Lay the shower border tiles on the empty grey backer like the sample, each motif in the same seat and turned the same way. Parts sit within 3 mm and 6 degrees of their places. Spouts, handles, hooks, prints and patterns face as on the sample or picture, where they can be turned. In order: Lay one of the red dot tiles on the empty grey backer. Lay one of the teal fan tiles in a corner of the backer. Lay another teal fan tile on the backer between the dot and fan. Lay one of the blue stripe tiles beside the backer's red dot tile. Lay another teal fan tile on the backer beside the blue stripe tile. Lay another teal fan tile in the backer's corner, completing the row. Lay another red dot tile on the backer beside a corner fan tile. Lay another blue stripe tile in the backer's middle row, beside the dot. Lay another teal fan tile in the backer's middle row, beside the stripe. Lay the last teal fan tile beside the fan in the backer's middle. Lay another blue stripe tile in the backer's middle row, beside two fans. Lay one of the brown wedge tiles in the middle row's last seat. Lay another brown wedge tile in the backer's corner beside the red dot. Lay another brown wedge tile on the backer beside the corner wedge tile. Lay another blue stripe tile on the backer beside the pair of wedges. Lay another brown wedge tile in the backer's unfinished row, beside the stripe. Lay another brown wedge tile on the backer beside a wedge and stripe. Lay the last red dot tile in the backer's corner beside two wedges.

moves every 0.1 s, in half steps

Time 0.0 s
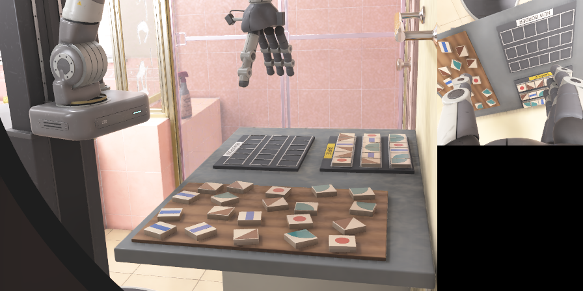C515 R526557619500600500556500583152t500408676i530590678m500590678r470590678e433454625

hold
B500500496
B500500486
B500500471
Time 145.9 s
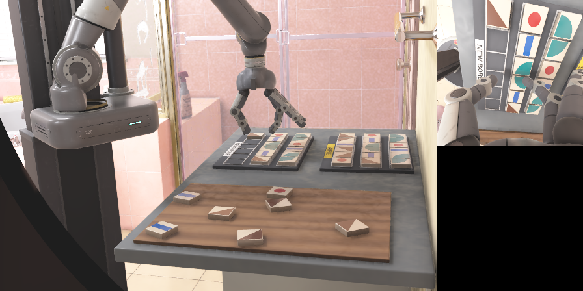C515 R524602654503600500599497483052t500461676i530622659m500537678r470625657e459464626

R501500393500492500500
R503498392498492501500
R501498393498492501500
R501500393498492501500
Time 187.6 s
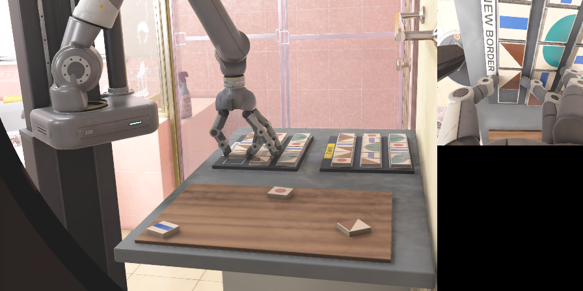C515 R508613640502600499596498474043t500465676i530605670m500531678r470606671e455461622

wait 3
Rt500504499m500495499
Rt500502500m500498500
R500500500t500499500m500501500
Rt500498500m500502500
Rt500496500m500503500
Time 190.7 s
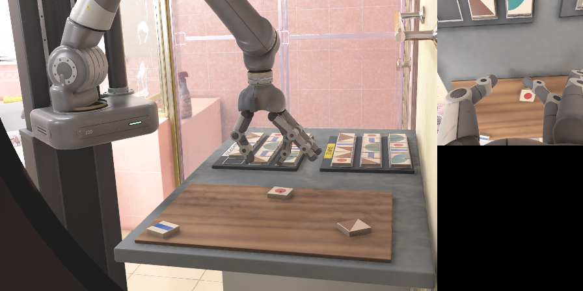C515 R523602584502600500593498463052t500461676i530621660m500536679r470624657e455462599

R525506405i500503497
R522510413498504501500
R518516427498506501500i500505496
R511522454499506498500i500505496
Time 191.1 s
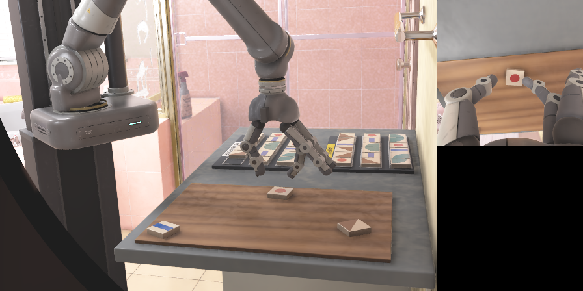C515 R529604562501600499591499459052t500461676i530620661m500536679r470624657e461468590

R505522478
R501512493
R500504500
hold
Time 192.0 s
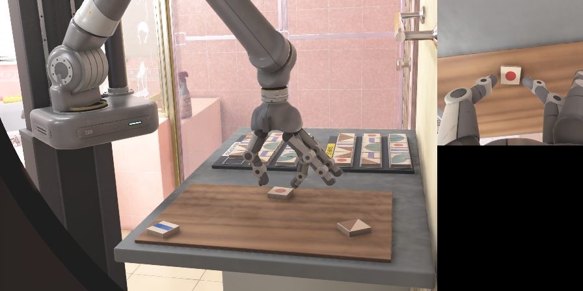C515 R529609559502600499591498458052t500461676i530625657m500536679r470624657e463470588

R502520499
R502518499
R500514500
R500510500
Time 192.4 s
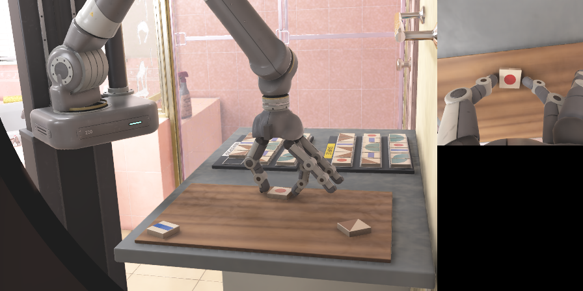C515 R530613559502600499591498458052t500461676i530625657m500536679r470624657e466472587

R500506500
R500504500
R500502500
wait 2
Rt500505500m500494500
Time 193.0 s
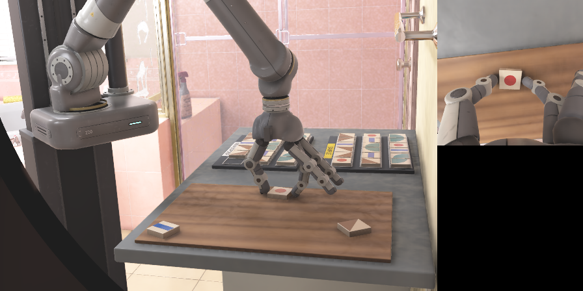C515 R530613559502600499591498458052t500461676i530625657m500536679r470624657e466472587

hold
Rt500505500m500494500
Rt500505500m500499500
Rt500501500m500498499
Rt500504499i500498502m500493498r500497503
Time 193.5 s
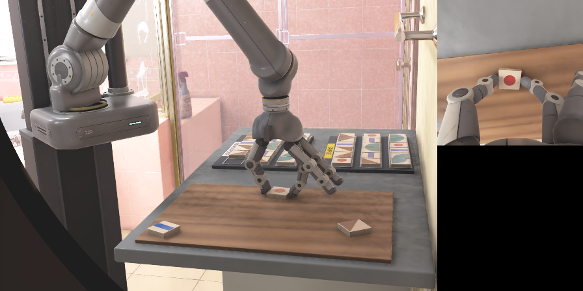C515 R530613559502600499591498458045t500464676i530625657m500532679r470624657e466472587

R500494500i500494505m500491498r500494505
R500480500t500504499i500493506m500492498r500493506
R495464512500498500500i500493506r500492506
R486454536t500505499i500492506r500492506
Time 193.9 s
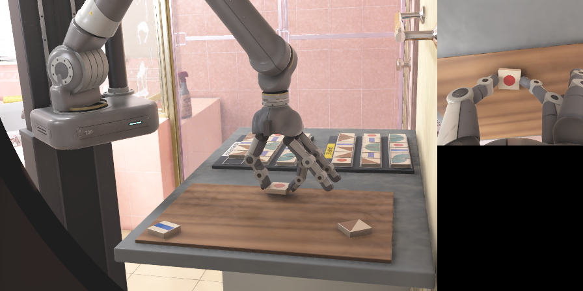C515 R530610559502600499591498458043t500464676i530619662m500530678r470619662e464470588

R477458562500498500500r500492506
R470470584500496500500i500497502r500493505
R466484595500494500500i500496502r500493505
R465492597500492500500i500496503m500494499
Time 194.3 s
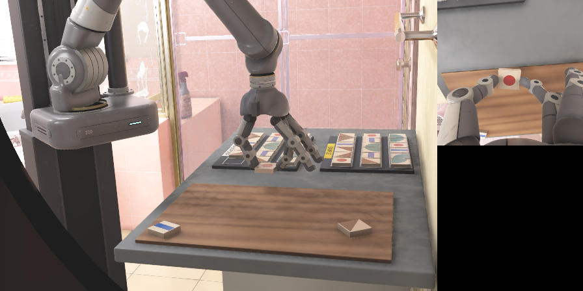C515 R524603574503600499592497460043t500464676i530613667m500530678r470610668e455462597

R465496597501494502500i500495503r500496502
R466500595501494502500i500495503r500498501
R464500595501494502500i500498501
R465500597501494502500i500498501
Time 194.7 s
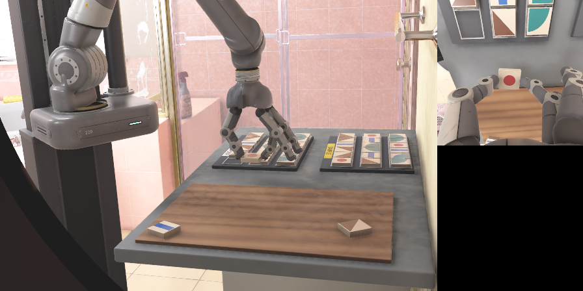C515 R515602598502600499594497466043t500465676i530606670m500531678r470605671e449458606

R465502597500494500500
R464506595500494500500
R467510592501494502500
R471518581503494501500
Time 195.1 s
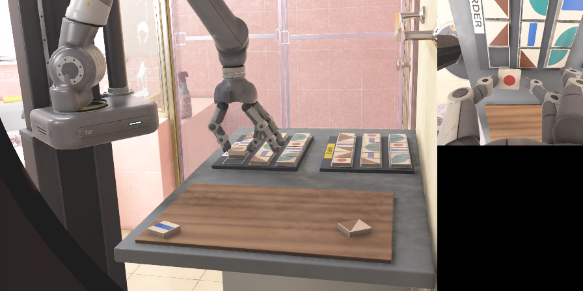C515 R507603619502600498595497470043t500465676i530605671m500531678r470605671e446456613

R480524559503494501500
R488526530
R495520509500498500500
R498510501
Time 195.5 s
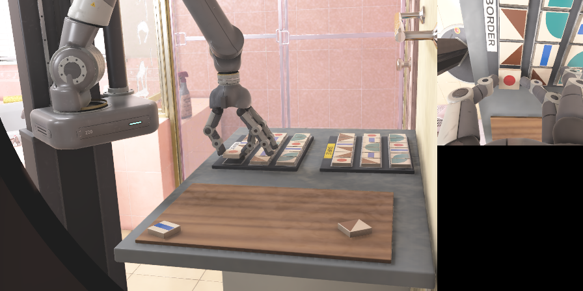C515 R505609627502600499596498473043t500465676i530605671m500531678r470605671e449458616

hold
hold
hold
R503502501
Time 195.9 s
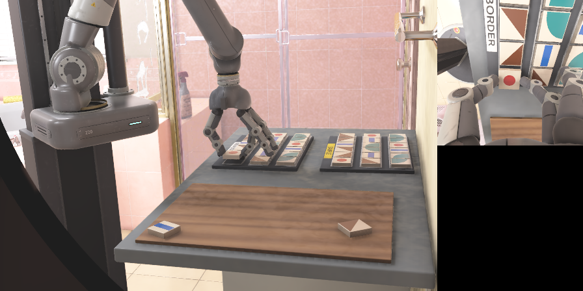C515 R504609628502600499596498473043t500465676i530605671m500531678r470605671e449458616

R503504501
R500510500
R500514500
R500512500
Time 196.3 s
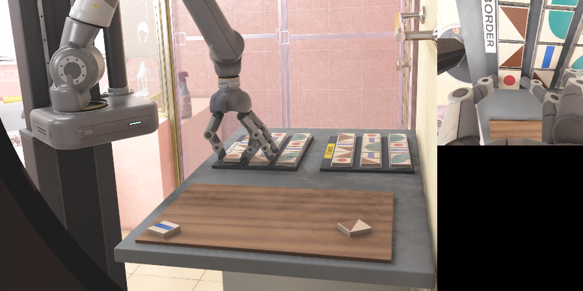C515 R505611628502600499596498473043t500465676i530605671m500531678r470605671e451459616

R500510500
Re506502508
R500504500
hold
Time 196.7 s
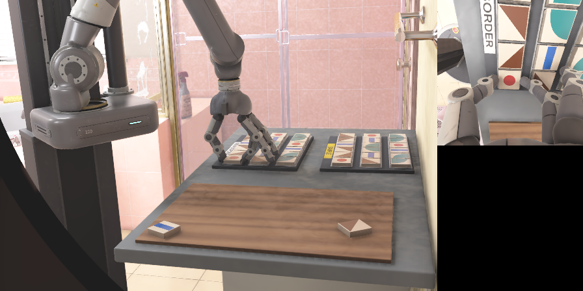C515 R505613628502600499596498473043t500465676i530605671m500531678r470605671e453459617

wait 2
Rt500502499m500497499
Rt500499500m500499500
Rt500498500m500502500
Rt500497500m500503500
Rt500496500m500504500
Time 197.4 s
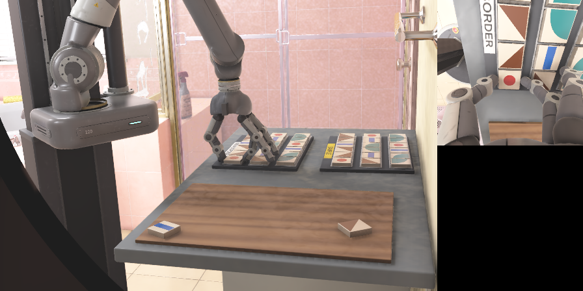C515 R505613628502600499596498473047t500463676i530605671m500533679r470605671e453459617

hold
Rt500499500i500509494m500503500r500509494
Ri500514490r500514490
Ri500515490r500515489
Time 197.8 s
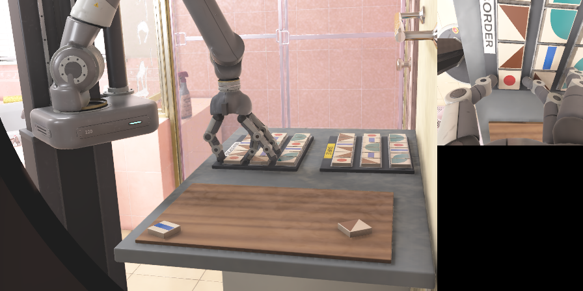C515 R505613628502600499596498473052t500461676i530612667m500536679r470612667e453459617

Ri500511492r500511491
Ri500507495r500507495
Ri500503497r500504497
hold
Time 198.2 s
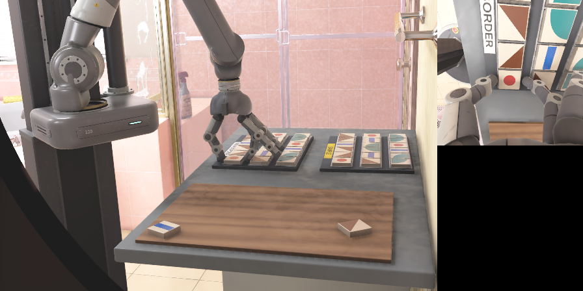C515 R505613628502600499596498473052t500461676i530623659m500536679r470624658e453459617

R498494501i500503497
R498486501i500503497
R500470500
R500450500
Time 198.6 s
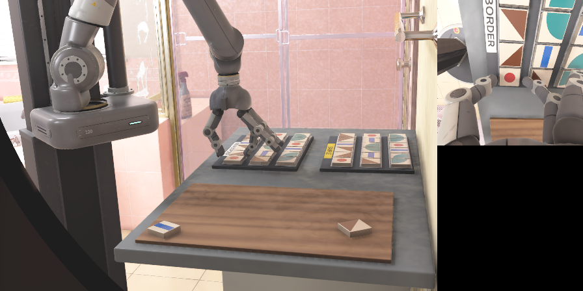C515 R505608628502600499596498473052t500461676i530620661m500536679r470624657e450458617

R499432498r500501499
R499418498i500503497
R500414500
R501416502
